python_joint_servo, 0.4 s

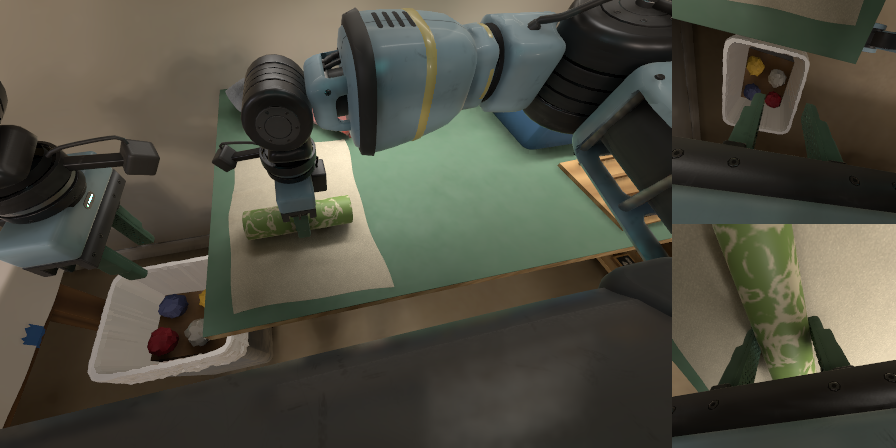R joints 130 15 -97 101 95 -83 -3, 461 -7 31, 0 0 -100, 100 -2 0, 50. L joints 129 52 -84 129 100 -97 -13, 402 207 99, 0 0 -100, -100 1 0, 40. Torso joints 308. Base. Head -12 58. Camera 212 -14 393, 52 -11 -85, -21 -98 0
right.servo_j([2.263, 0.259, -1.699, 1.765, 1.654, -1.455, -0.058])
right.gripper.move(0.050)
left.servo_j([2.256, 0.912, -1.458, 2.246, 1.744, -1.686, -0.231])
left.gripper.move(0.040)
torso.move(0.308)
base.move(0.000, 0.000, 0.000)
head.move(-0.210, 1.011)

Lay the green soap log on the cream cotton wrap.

right.servo_j([2.257, 0.259, -1.702, 1.766, 1.647, -1.451, -0.058])
right.gripper.move(0.044)
head.move(-0.209, 1.010)
